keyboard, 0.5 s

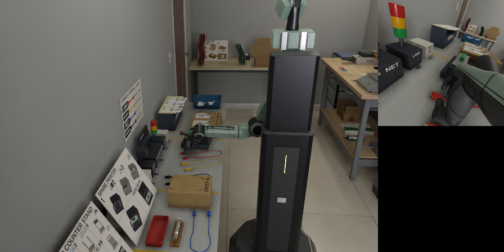R -60 1042 1944, -37 93 1, 4 1 100, 14, tips 22 33 128, 23 80 130, 8 52 90, -14 48 80. Base. Camera 1059, -1 40 92, 100 3 0

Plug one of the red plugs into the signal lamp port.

> a7 f18
